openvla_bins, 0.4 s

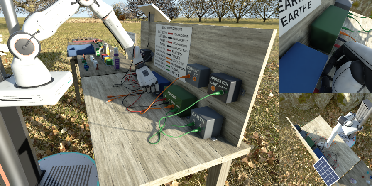R 98 -4 1133, 23 72 66, 40 54 -74, 0, tips 22 51 155, 27 81 157, 9 64 88, -14 61 79, -32 60 72. Base. Camera 495, 0 -91 -42

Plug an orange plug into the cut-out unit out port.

127 128 128 128 128 128 17 129 125 128 126 134 128 128 127 138 129 125 134 128 125 135 128 128 128
